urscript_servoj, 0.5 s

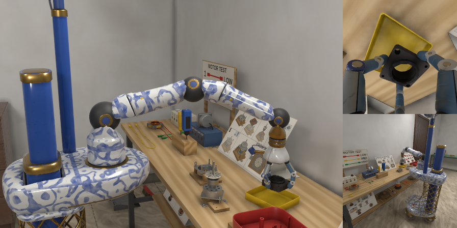R joints 8 69 -38 52 40 68 -56, 638 -248 75, 2 1 -100, 96 27 2, 76, tips 0 -35 146, 42 23 146, -47 27 147. Torso joints 544. Base. Camera -176 -1250 656, 36 90 -25, 93 -37 0
servoj([0.1420, 1.2069, -0.6681, 0.9127, 0.6949, 1.1911, -0.9787])
rq_move(119)
set_thumb([0.000, -0.035, 0.146])
set_index([0.042, 0.023, 0.146])
set_middle([-0.047, 0.027, 0.147])
set_torso([0.544])
set_base([0.000, 0.000, 0.0000])

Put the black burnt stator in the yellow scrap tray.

servoj([0.1533, 1.2667, -0.6409, 0.9109, 0.6988, 1.1316, -0.9889])
rq_move(145)
set_thumb([0.000, -0.022, 0.142])
set_index([0.007, 0.013, 0.136])
set_middle([-0.011, 0.016, 0.139])
